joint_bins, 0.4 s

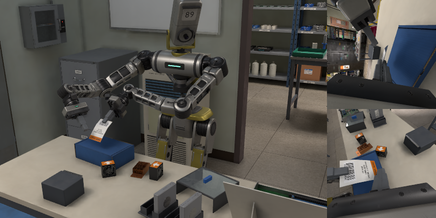R joints 59 28 -31 55 -96 86 -66, 607 -196 174, 18 69 -71, 97 -25 0, 0. L joints 56 -12 -75 82 -6 -88 -17, 517 -149 185, 86 -7 -50, -50 4 -87, 0. Torso joints 457. Base. Camera 1736 913 791, -81 -49 -32, -51 86 -1

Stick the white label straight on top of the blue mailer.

124 128 128 132 128 126 130 0 124 129 125 126 125 132 131 0 128 128 128 128
